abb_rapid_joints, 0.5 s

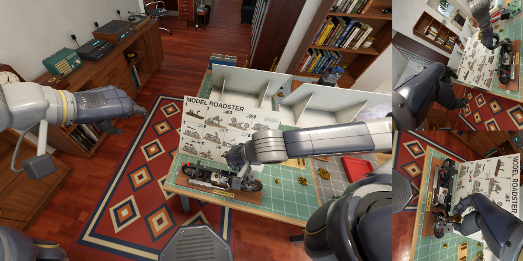R joints 55 97 -112 134 58 -66 44, 308 -183 188, -13 -40 -91, 75 56 -36, 18, tips 8 30 124, 25 60 124, 6 66 126, -10 42 56, -22 42 51. L joints 76 92 -59 129 105 -60 -12, 364 142 410, 36 -8 -93, -38 90 -23, 38, tips 15 -11 124, 15 -83 125, 6 -44 74, -10 -40 66, -22 -39 59. Torso joints 702. Base. Head -5 52. Camera 96 5 709, 61 -6 -79, -9 -100 1
T_ROB_R: MoveAbsJ [55.3,96.8,-111.8,133.9,58.4,-66.0,43.7], vmax, fine, tool0;
T_ROB_R: g_MoveTo 17.6;
T_ROB_R: Set_thumb [7.5,30.3,123.6];
T_ROB_R: Set_index [25.0,59.6,124.5];
T_ROB_R: Set_middle [6.5,66.2,125.7];
T_ROB_R: Set_ring [-10.2,42.2,56.1];
T_ROB_R: Set_little [-21.9,41.6,51.2];
T_ROB_L: MoveAbsJ [76.1,92.2,-58.9,129.2,104.9,-60.4,-12.3], vmax, fine, tool0;
T_ROB_L: g_MoveTo 37.7;
T_ROB_L: Set_thumb [15.3,-10.6,124.0];
T_ROB_L: Set_index [15.0,-82.8,125.4];
T_ROB_L: Set_middle [5.7,-43.8,73.9];
T_ROB_L: Set_ring [-10.1,-40.2,66.3];
T_ROB_L: Set_little [-21.6,-39.4,59.1];
Set_torso [701.6];
Set_base [0.0,0.0,0.0];
Set_head [-5.3,52.4];

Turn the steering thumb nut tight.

T_ROB_R: MoveAbsJ [54.8,97.4,-110.3,134.0,60.1,-67.0,43.7], vmax, fine, tool0;
T_ROB_R: g_MoveTo 51.0;
T_ROB_R: Set_thumb [13.5,14.1,124.3];
T_ROB_R: Set_index [24.1,80.7,124.7];
T_ROB_R: Set_middle [6.3,79.2,124.9];
T_ROB_R: Set_ring [-10.2,40.7,62.1];
T_ROB_R: Set_little [-21.0,39.0,56.7];
T_ROB_L: MoveAbsJ [76.2,92.2,-58.8,129.3,104.9,-60.4,-12.3], vmax, fine, tool0;
T_ROB_L: g_MoveTo 37.9;
T_ROB_L: Set_thumb [15.3,-10.3,123.9];
T_ROB_L: Set_index [14.9,-82.9,125.4];
T_ROB_L: Set_middle [5.7,-43.8,74.0];
T_ROB_L: Set_little [-21.4,-39.4,59.1];
